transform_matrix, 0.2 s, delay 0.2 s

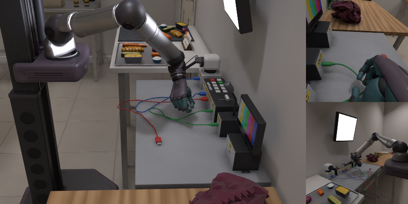R 587 -134 859, 45 -20 -87, -40 -92 1, 7, tips 18 31 106, 18 63 108, 7 43 75, -10 40 66, -21 39 59. Base. Camera 371 -1280 1518, 4 88 -47, 100 -4 1
matrix: 0.801 -0.397 0.449 0.587 -0.343 -0.918 -0.201 -0.134 0.492 0.007 -0.871 0.859; gripper: 0.007; thumb: 0.018 0.031 0.106; index: 0.018 0.063 0.108; middle: 0.007 0.043 0.075; ring: -0.010 0.040 0.066; little: -0.021 0.039 0.059
base: 0.000 0.000 0.000

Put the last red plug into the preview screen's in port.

matrix: 0.549 -0.777 0.308 0.519 -0.677 -0.630 -0.381 -0.177 0.490 0.001 -0.872 0.855; gripper: 0.006; thumb: 0.018 0.032 0.106; index: 0.018 0.063 0.107; ring: -0.010 0.041 0.065; little: -0.021 0.039 0.060
